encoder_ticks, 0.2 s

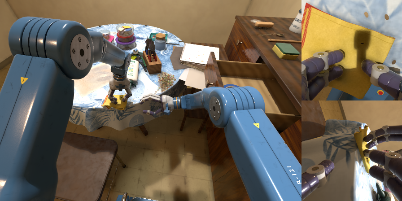R joints 102 -13 62 89 -78 -125, 599 114 769, -9 97 -21, 25 23 94, 45, tips 0 -32 145, 12 31 146, -12 31 146. L joints 129 -3 78 -9 -54 120, 613 244 781, -5 16 -99, 37 -91 -17, 22, tips 0 21 145, 12 -19 146, -12 -19 147. Torso joints 560. Head 9 47. Camera 153 12 1320, 66 10 -74, 15 -99 0
3205,1902,2754,3066,1162,624,45,0,-32,145,12,31,146,-12,31,146,3511,2019,2930,1942,1439,3409,22,0,21,145,12,-19,146,-12,-19,147,560,2146,2582

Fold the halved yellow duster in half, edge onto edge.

3202,1902,2748,3064,1163,628,46,0,-32,145,12,31,146,-12,31,146,3508,2031,2931,1946,1444,3398,40,0,36,146,12,-23,147,-12,-23,147,560,2144,2583
